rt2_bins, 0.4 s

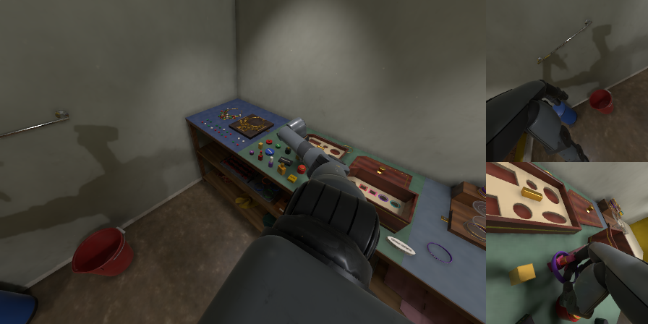R 198 -779 25, -2 23 -97, -91 -42 -8, 0, tips 17 37 107, 24 52 108, 6 45 63, -14 43 56. L 537 273 383, 0 0 -100, -100 0 0, 96, tips 17 13 122, 29 -106 123, 6 -107 125, -18 -107 121. Base. Head -54 43. Camera 99 -68 629, 43 -59 -68, -81 -59 0

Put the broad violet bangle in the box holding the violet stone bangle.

0 128 129 152 108 108 129 255 128 127 128 128 129 128 128 127 132 128 127 132 128 128 128 128 128 128 0 128 128 128 128 128 128 128 128 128 128 128 128 128 128 128 128 128
